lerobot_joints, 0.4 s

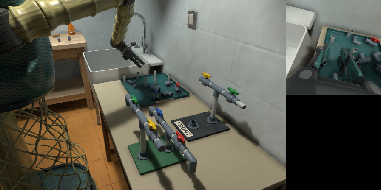R joints 104 -16 50 88 -119 -64 -55, 740 305 144, 68 -5 -73, -9 -100 -2, 35. Torso joints 753. Base. Camera 278 -1031 653, 30 82 -48, 94 -35 -2
{"j1.pos": 104.4, "j2.pos": -15.8, "j3.pos": 50.3, "j4.pos": 87.8, "j5.pos": -118.7, "j6.pos": -63.9, "j7.pos": -54.7, "grip.pos": 31, "t1.pos": 752.7, "forward.pos": 0.0, "left.pos": 0.0, "turn_left.pos": 0.0}

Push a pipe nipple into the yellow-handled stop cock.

{"j1.pos": 98.7, "j2.pos": -15.1, "j3.pos": 53.6, "j4.pos": 86.0, "j5.pos": -125.3, "j6.pos": -67.6, "j7.pos": -58.5, "grip.pos": 31, "t1.pos": 752.2, "forward.pos": 0.0, "left.pos": 0.0, "turn_left.pos": 0.0}
